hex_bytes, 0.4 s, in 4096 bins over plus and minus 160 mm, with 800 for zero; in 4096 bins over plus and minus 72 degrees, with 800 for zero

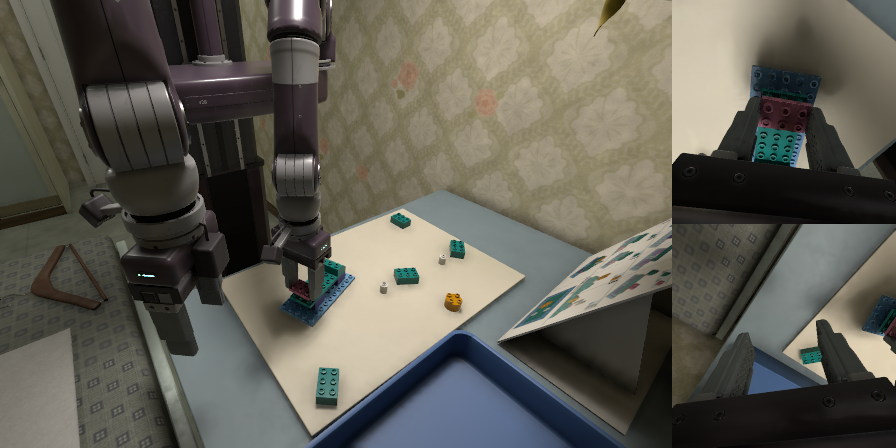R -158 298 265, 0 100 0, 10 0 99, 64. L -55 420 456, 1 100 -1, -83 1 55, 47. Base. Camera 1269, 1 53 85, 100 -1 0

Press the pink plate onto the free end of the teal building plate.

80080080080080080051B8037F48527F280B7DE9B7800800800
